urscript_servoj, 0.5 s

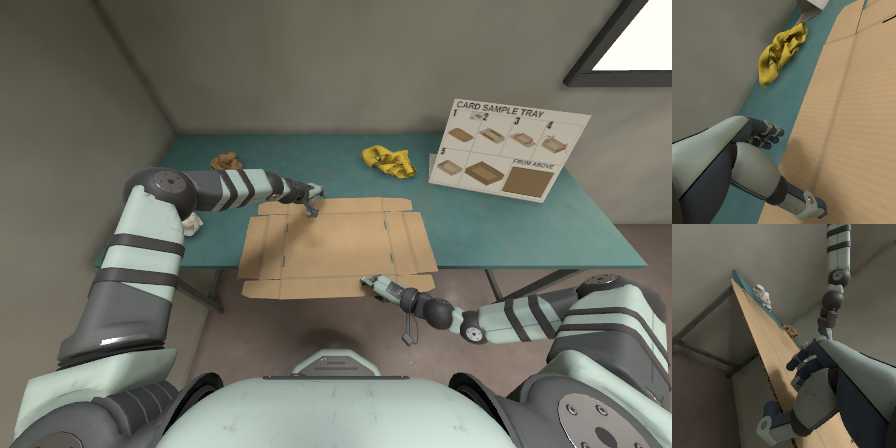R joints 70 57 38 123 -40 8 -130, 350 -97 800, 29 42 -86, 51 69 51, 28, tips 13 11 91, 13 68 91, 5 36 63, -9 34 55. L joints 99 15 44 73 15 5 -53, 639 70 846, 7 -3 -100, -87 48 -8, 81, tips 15 9 103, 18 -89 104, 3 -90 106, -11 -90 102. Torso joints 740. Base. Head 0 55. Camera 127 -1 1463, 57 0 -82, 0 -100 0
servoj([1.2276, 0.9996, 0.6619, 2.1381, -0.6973, 0.1426, -2.2642]) # right
rq_move(165) # right
set_thumb([0.013, 0.011, 0.091]) # right
set_index([0.013, 0.068, 0.091]) # right
set_middle([0.005, 0.036, 0.063]) # right
set_ring([-0.009, 0.034, 0.055]) # right
servoj([1.7292, 0.2642, 0.7604, 1.2747, 0.2674, 0.0848, -0.9187]) # left
rq_move(0) # left
set_thumb([0.015, 0.009, 0.103]) # left
set_index([0.018, -0.089, 0.104]) # left
set_middle([0.003, -0.090, 0.106]) # left
set_ring([-0.011, -0.090, 0.102]) # left
set_torso([0.740])
set_base([0.000, 0.000, 0.0000])
set_head([0.0000, 0.9590])

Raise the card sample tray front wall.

servoj([1.2208, 0.9933, 0.6632, 2.1296, -0.7011, 0.1412, -2.2623]) # right
rq_move(167) # right
set_thumb([0.012, 0.012, 0.091]) # right
servoj([1.8513, 0.3612, 0.6449, 1.6284, 0.0846, -0.0370, -1.2761]) # left
set_thumb([0.013, 0.010, 0.103]) # left
set_index([0.018, -0.090, 0.105]) # left
set_middle([0.004, -0.090, 0.106]) # left
set_torso([0.742])
set_base([0.000, 0.000, 0.0002])
